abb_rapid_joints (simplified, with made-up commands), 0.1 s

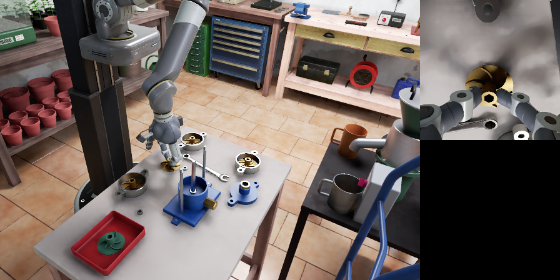R joints -5 62 -46 119 68 54 95, 434 -236 34, 5 9 -99, -88 48 0, 14, tips 0 -21 175, 30 107 171, 0 16 178, -30 107 171. Torso joints 880. Camera 889 -948 713, -32 75 -58, 90 42 5
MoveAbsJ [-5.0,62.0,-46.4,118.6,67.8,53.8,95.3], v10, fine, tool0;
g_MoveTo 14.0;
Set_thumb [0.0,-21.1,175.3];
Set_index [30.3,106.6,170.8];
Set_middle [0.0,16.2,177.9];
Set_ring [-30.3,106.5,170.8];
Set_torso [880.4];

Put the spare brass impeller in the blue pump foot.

MoveAbsJ [-4.9,62.5,-46.1,118.0,68.1,53.8,95.4], v40, fine, tool0;
g_MoveTo 0.0;
Set_thumb [0.0,-18.1,174.3];
Set_index [30.3,110.6,168.8];
Set_middle [0.0,11.2,175.9];
Set_ring [-30.3,110.5,168.8];
